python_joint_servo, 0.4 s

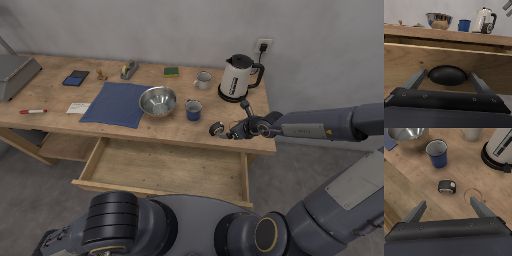R joints 15 30 20 122 132 -5 -1, 468 -110 276, 43 41 -81, 69 -72 0, 110. L joints 106 110 -13 108 77 90 -60, 180 177 46, 100 0 -9, 0 -100 0, 110. Torso joints 581. Camera 41 9 882, 56 7 -83, 12 -99 0
right.servo_j([0.260, 0.526, 0.344, 2.136, 2.305, -0.086, -0.026])
right.gripper.move(0.110)
left.servo_j([1.858, 1.917, -0.235, 1.892, 1.347, 1.568, -1.053])
left.gripper.move(0.110)
torso.move(0.581)

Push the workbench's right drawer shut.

right.servo_j([0.570, 0.428, 0.636, 2.204, 2.412, -0.189, -0.190])
left.servo_j([1.709, 1.946, 0.057, 1.948, 1.568, 1.385, -1.104])
